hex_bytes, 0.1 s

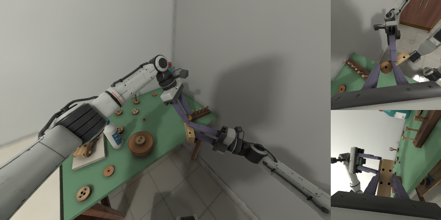R 119 416 319, -89 1 46, 1 100 0, 43. L 104 376 361, 51 84 -20, -38 1 -93, 43. Base. Head -6 43. Camera 1262, 0 68 73, 100 0 0

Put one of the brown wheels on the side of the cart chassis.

800800800800800800BEA8158007DD8008008008BC800800800800800
